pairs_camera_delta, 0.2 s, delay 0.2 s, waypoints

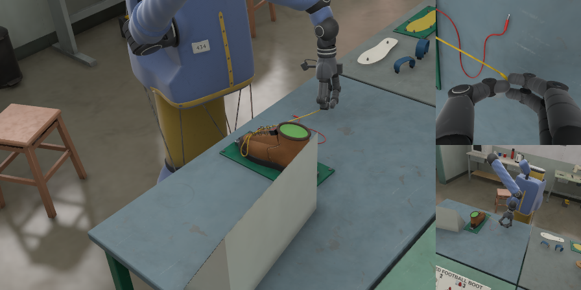R 364 -125 1910, 9 91 40, 45 -40 80, 0, tips 0 -9 158, 15 8 160, -15 5 159. Base. Camera 1911, -9 -80 -59

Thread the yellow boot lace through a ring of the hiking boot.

position x=+63 y=-13 z=+49 rotation rx=+8.9 ry=+1.2 rz=+0.4 thumb thumb_x=+0 thumb_y=+1 thumb_z=-1 index index_x=+0 index_y=-1 index_z=-1 middle middle_x=+0 middle_y=-1 middle_z=-1 | base forward=+0 left=+0 turn_left=+0.0
